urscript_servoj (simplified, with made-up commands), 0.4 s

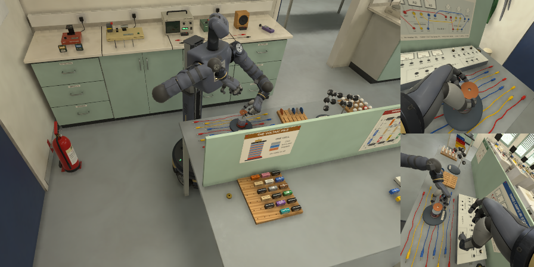R joints 133 76 -93 132 -67 76 -150, 358 -210 349, -6 9 -99, 84 54 0, 40, tips 15 9 116, 15 85 117, 7 43 74, -10 40 66, -22 39 60. L joints 39 26 -46 114 79 -68 31, 385 -56 134, -53 -49 -70, -68 73 0, 30, tips 15 -15 124, 15 -75 125, 6 -44 64, -10 -42 58, -22 -41 52. Torso joints 711. Base. Camera 1008 -1283 1238, -45 56 -70, 76 65 3
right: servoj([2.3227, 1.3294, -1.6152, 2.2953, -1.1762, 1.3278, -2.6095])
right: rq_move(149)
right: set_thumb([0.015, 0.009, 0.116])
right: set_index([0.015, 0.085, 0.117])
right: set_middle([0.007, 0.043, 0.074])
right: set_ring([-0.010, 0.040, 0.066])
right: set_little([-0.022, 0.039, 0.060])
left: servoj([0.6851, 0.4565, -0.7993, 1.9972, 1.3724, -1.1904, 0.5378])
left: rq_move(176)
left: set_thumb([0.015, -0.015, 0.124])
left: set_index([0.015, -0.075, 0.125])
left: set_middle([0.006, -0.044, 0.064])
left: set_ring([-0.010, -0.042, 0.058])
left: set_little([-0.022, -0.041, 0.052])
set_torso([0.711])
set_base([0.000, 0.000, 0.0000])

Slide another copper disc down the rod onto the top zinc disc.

right: rq_move(148)
right: set_index([0.015, 0.086, 0.117])
right: set_middle([0.007, 0.043, 0.075])
right: set_little([-0.021, 0.039, 0.059])
left: servoj([0.6778, 0.4582, -0.8019, 1.9951, 1.3683, -1.1846, 0.5306])
left: rq_move(216)
left: set_thumb([0.016, -0.023, 0.124])
left: set_index([0.016, -0.068, 0.125])
left: set_little([-0.021, -0.040, 0.053])
